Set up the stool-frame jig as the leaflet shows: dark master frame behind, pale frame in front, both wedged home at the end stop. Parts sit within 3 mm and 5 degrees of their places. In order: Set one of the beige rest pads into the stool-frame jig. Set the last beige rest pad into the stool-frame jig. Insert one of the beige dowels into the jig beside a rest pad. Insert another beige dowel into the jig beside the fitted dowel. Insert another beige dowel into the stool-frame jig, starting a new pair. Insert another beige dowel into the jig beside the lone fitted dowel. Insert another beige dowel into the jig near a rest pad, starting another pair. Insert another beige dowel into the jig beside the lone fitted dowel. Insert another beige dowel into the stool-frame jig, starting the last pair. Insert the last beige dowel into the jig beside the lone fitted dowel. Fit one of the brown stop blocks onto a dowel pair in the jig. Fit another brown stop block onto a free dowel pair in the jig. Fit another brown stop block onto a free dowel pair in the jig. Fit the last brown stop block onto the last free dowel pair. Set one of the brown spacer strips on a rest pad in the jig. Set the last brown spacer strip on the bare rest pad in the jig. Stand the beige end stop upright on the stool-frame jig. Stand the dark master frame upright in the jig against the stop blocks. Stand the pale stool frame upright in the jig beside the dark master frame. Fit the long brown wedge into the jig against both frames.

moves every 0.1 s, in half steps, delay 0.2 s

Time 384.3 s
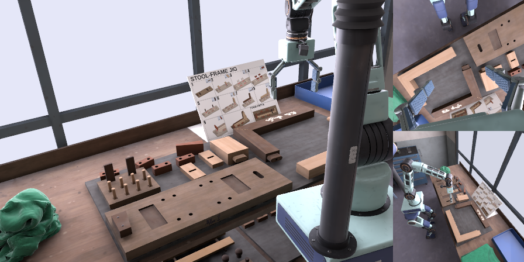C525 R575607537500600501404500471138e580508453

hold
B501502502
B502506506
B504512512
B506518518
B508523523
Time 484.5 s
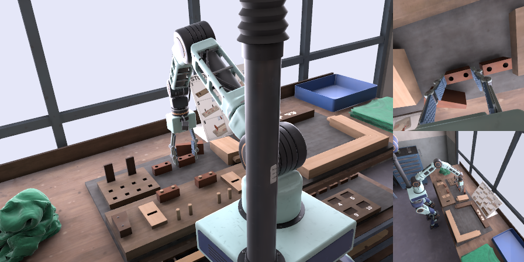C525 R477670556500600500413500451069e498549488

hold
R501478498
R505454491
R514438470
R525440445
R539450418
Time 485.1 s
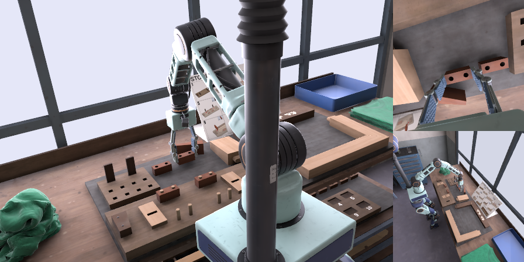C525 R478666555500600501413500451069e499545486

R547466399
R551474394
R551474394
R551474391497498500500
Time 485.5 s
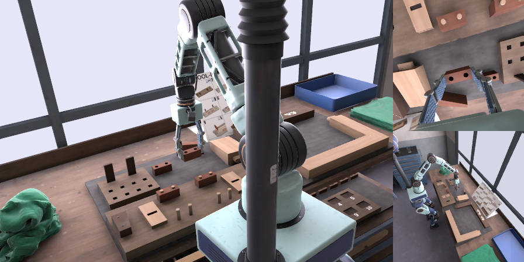C525 R484656542500600502413500451069e505529474

R552474390
R551474394
R549474393
R548476394
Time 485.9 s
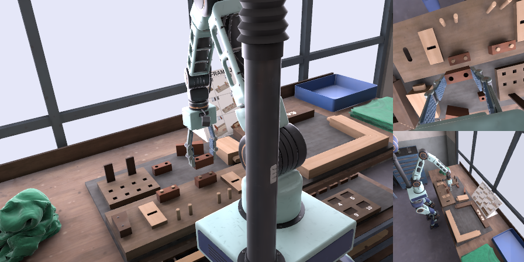C525 R497649515499600502413500450069e514515457

R547480402
R537496424
R524516449
R513530472
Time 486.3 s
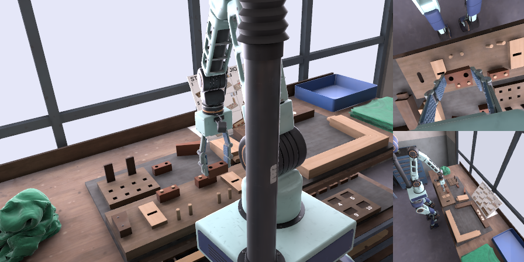C525 R508644493499600502413500450069e526506439

R508534484
R505528491
R503516497
R500508500
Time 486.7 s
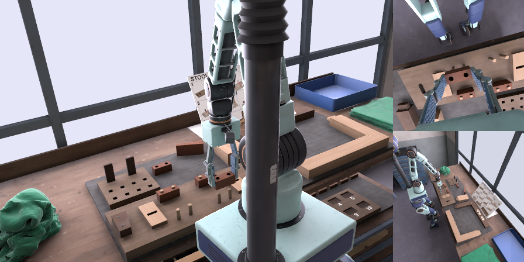C525 R512650485500600500413500450069e526506438

hold
hold
hold
hold
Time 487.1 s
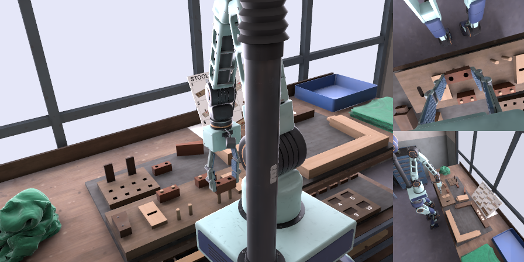C525 R512652484500600501413500450069e525507441

R499508502
R497516500498502499500
R498522499
R500522500
R501526498
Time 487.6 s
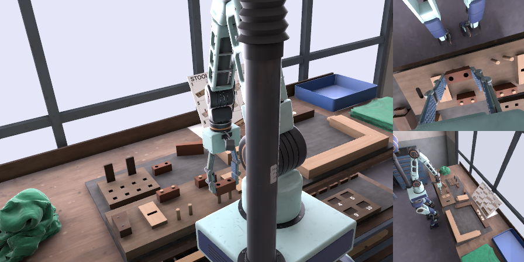C525 R511654485500600500413500451069e523508443

R501530498
R501532498
R501528498
R500516500
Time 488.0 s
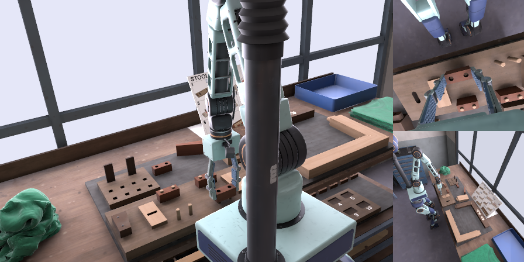C525 R512661484500600500413500451069e520510449

hold
hold
R500504500500500500510
hold
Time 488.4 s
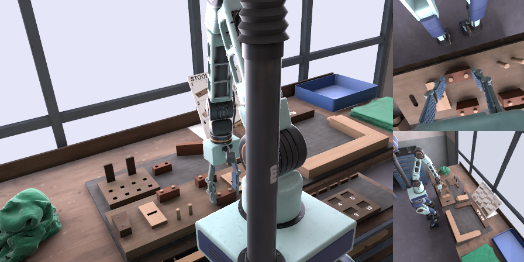C525 R512663484500600500413500451069e519512453

hold
hold
R500496500
R500478500
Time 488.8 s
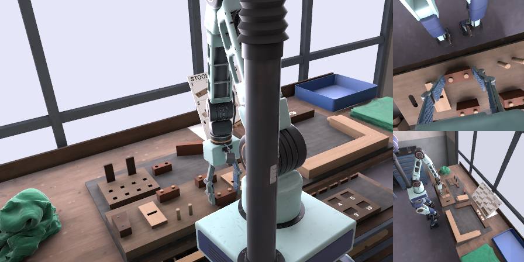C525 R512664484500600500413500451079e518512453

R499460502500500500511
R487458513
R473468530
R453484554500500500500
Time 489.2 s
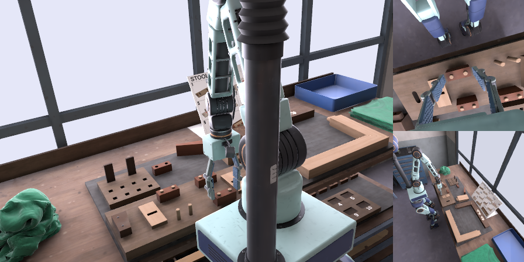C525 R511658485500600500413500451084e520510448

R433498575e455522536
R423506584
R418506590
R418504593
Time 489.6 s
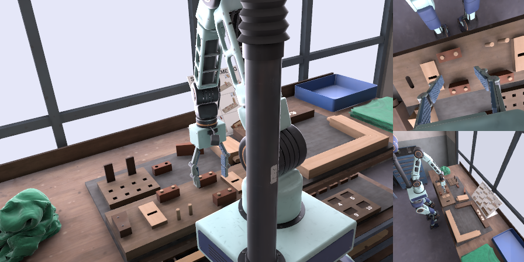C525 R500655497500600500413500451090e516511450

R418504590
R416504589
R416504589
R419504589
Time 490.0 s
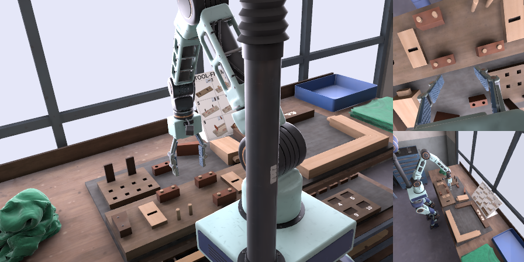C525 R484656515501600499413500451090e505520461

R418506590503500503500
R428510581
R441514565
R462524543
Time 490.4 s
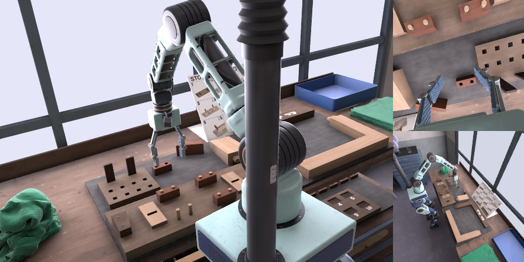C525 R463657536500600499413500451090e495533472

R482532522
R495522506
R499508502
hold
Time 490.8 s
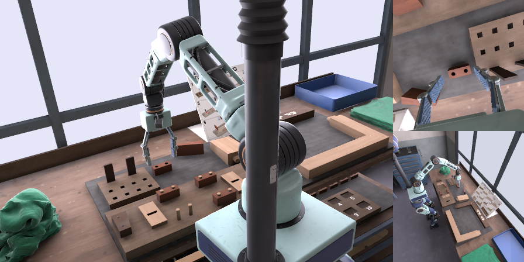C525 R456663544500600499413500451090e490544479

hold
hold
R498514499
R497530497501498498500
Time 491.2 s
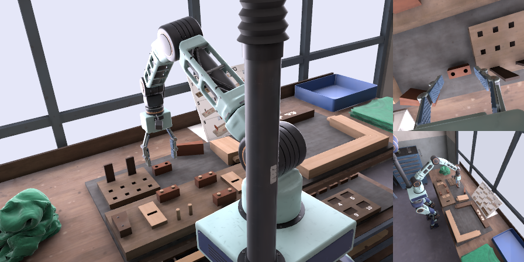C525 R456663544499600500413500451090e490544479

R496536499
R497532500
R500518500
R503508500
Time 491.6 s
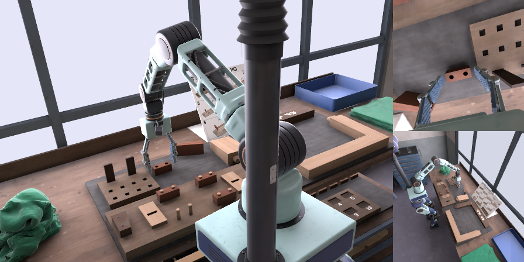C525 R455669544500600501413500450090e488547480

hold
R501504498498500499471
hold
hold
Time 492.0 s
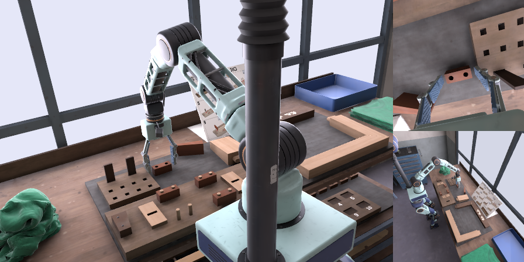C525 R456670544499600501413500450091e488548481

hold
hold
hold
hold
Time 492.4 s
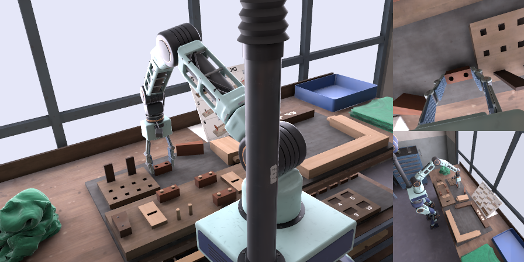C525 R456670544500600500413500450069e488548481

R502502501500500500490
hold
hold
R500502500
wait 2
R501478498
R504454493
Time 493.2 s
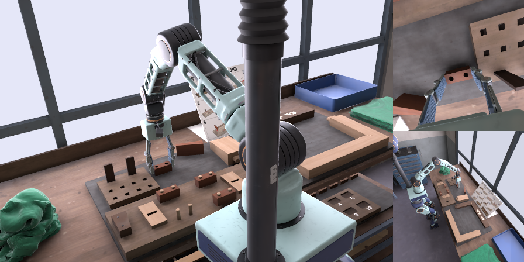C525 R456670544499600500413499450069e488548481

R510438466
R518440440
R527452414e516426433
R535466394e520428426
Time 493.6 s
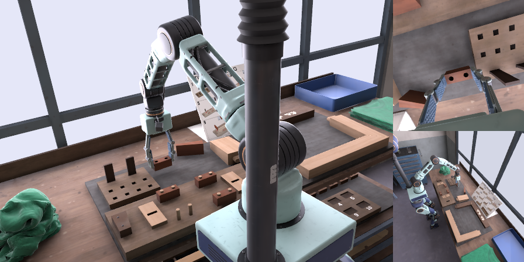C525 R456664542500600500413500450069e490541477

R537474386e529432428
R539474384
R537474386
R537474386
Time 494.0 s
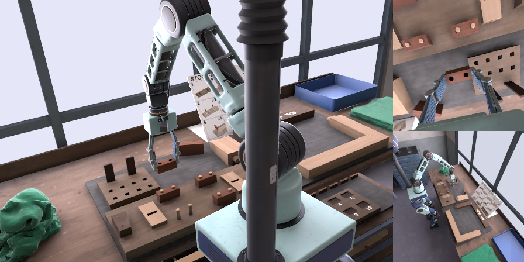C525 R464654519499600501413500450069e496525461

R537474383
R537474386
R536474387497502497500
R534478393
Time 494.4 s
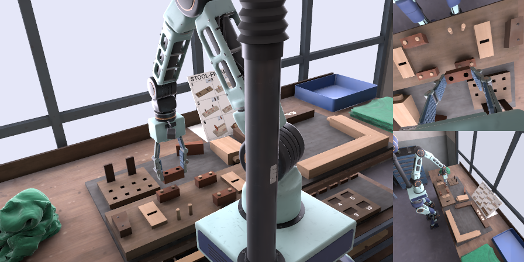C525 R472648494499600501413500450069e506513445

R526498418
R518516447
R508530468
R505534481
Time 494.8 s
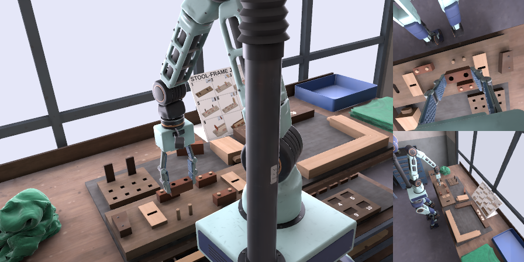C525 R480645472500600501413500451069e519507432

R502526491
R501516498
R501508498
hold
